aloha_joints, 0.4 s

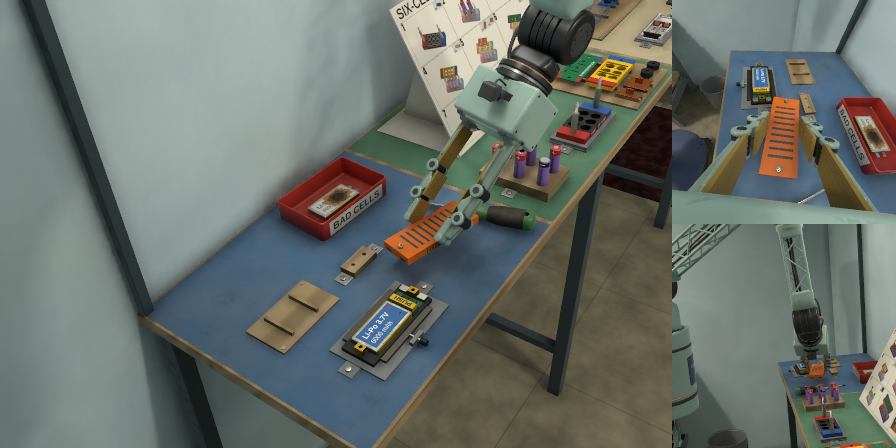R joints 34 56 118 -115 -50 8, 640 -130 68, 19 71 -67, 97 -25 0, 55. Torso joints 220. Base. Camera 186 601 771, 52 -58 -63, -78 -61 -8
[0.596, 0.971, 2.054, -2.007, -0.876, 0.140, 0.31, 0.220, 0.000, 0.000, 0.000]

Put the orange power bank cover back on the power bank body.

[0.485, 0.936, 2.121, -1.991, -0.860, 0.106, 0.28, 0.220, 0.000, 0.000, 0.000]
